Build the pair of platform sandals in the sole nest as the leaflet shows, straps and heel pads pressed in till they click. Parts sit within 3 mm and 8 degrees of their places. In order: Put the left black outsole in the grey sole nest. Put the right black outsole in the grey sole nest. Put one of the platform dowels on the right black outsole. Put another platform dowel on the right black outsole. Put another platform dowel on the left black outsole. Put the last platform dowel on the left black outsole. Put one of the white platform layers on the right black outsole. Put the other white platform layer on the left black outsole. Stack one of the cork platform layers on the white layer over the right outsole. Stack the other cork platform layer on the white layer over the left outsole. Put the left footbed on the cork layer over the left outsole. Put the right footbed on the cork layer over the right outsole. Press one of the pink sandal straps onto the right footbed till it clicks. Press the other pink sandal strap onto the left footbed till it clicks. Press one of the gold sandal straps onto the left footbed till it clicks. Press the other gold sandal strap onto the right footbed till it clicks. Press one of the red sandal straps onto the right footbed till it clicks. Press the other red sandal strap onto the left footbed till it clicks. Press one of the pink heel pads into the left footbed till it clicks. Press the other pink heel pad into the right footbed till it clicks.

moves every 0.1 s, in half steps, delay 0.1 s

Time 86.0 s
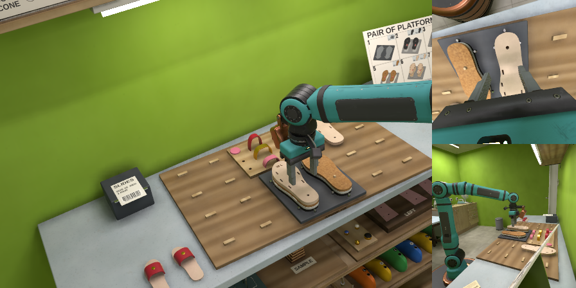C535 R533709497500600500411499453061

R569496646500506500500
R572508651503506499500
R573516650503508499500
R573522651
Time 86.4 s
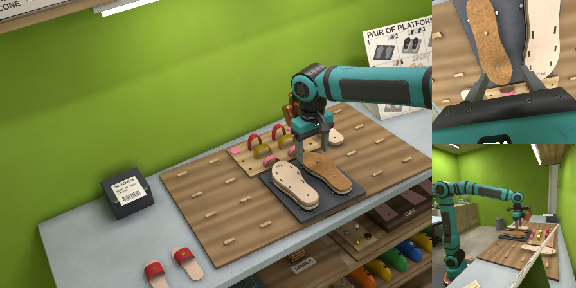C535 R544709520499600499410499457072

R573524650501506498500
R571528647501506498500
R568528641501506498500
R559528623503506499500
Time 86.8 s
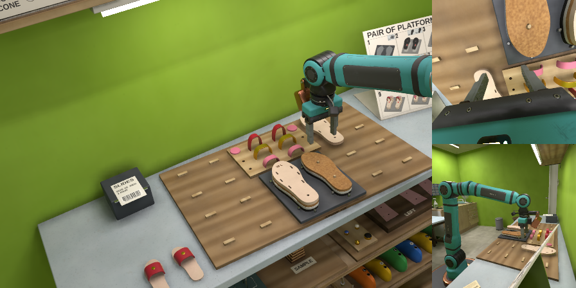C535 R555713544499600499408499460072

R550524602503506499500
R534520569
R519514538
R508508516
